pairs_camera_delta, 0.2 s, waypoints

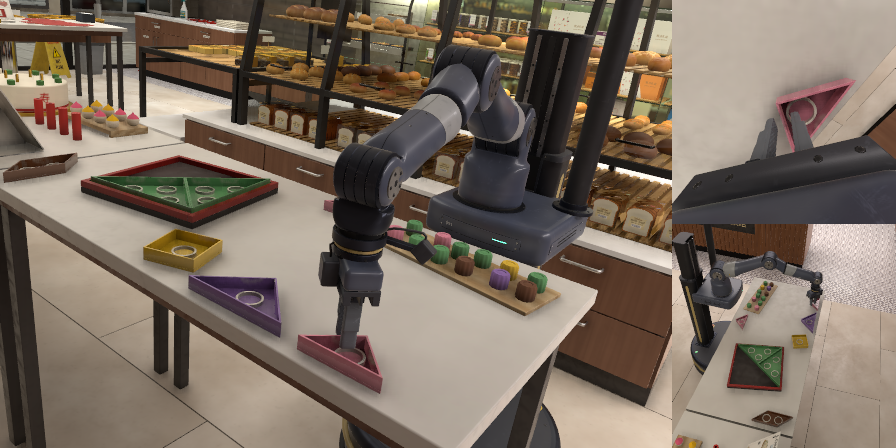R 14 147 786, -11 92 37, 15 38 -91, 22. Base. Camera 1269, 11 -93 -36

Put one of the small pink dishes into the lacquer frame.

position x=-1 y=+5 z=+2 rotation rx=-0.1 ry=+0.0 rz=+0.0 | base forward=+0 left=+0 turn_left=+0.0
